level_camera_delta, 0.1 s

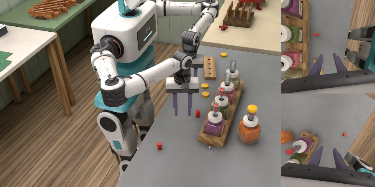R 105 945 1094, 1 100 0, -99 1 10, 44. L 158 989 1342, -1 100 1, -98 -1 17, 44. Base. Camera 1096, -5 61 79, 100 8 0

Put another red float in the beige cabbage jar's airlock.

R455522474500500501500 L513507455499504499500 B500500500
